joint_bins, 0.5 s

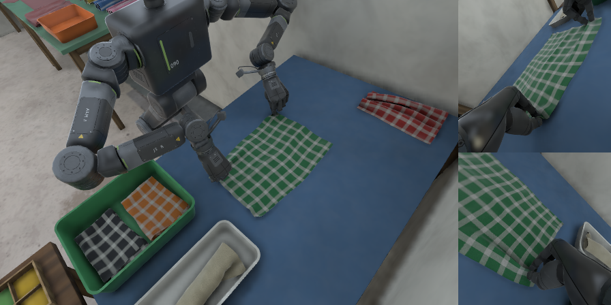R joints 67 54 -82 125 52 -82 72, 375 -182 24, -31 0 -95, 95 0 -31, 0, tips 15 37 125, 17 52 126, 6 44 65, -10 42 57, -22 41 52. L joints 51 65 -79 138 20 -58 57, 355 169 22, 12 0 -99, -88 47 -11, 0, tips 15 -39 125, 17 -50 125, 6 -45 65, -10 -42 57, -21 -42 52. Torso joints 271. Base. Camera 778 -454 740, -48 39 -79, 74 66 -12

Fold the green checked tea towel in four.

128 132 123 139 111 131 138 70 127 107 129 126 152 130 128 127 135 128 127 134 128 127 132 130 129 129 128 133 128 127 69 128 151 130 126 104 130 128 129 135 128 129 135 128 129 132 127 128 128 128
